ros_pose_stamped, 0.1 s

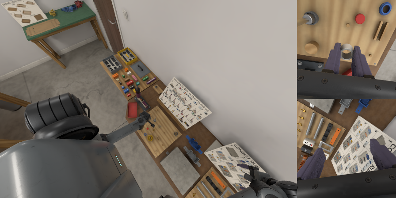R 510 -392 389, 0 0 -100, 74 67 0, 94. L 284 217 75, 0 0 -100, -100 -2 0, 26. Base. Camera 195 48 1053, 24 33 -91, 81 -59 0
right_pose: {position: {x: 0.5102, y: -0.3920, z: 0.3891}, orientation: {x: 0.405, y: 0.914, z: 0.001, w: 0.000}}
right_gripper: {position: 0.0940}
left_pose: {position: {x: 0.2837, y: 0.2173, z: 0.0750}, orientation: {x: -0.716, y: 0.699, z: 0.002, w: 0.001}}
left_gripper: {position: 0.0258}
base: {forward: 0.0000, left: 0.0000, turn_left: 0.000}

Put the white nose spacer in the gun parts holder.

right_pose: {position: {x: 0.5107, y: -0.3916, z: 0.3892}, orientation: {x: 0.405, y: 0.914, z: 0.002, w: 0.000}}
left_pose: {position: {x: 0.2802, y: 0.2074, z: 0.0460}, orientation: {x: -0.716, y: 0.698, z: 0.001, w: 0.001}}
left_gripper: {position: 0.0159}
base: {forward: -0.0001, left: 0.0001, turn_left: 0.000}
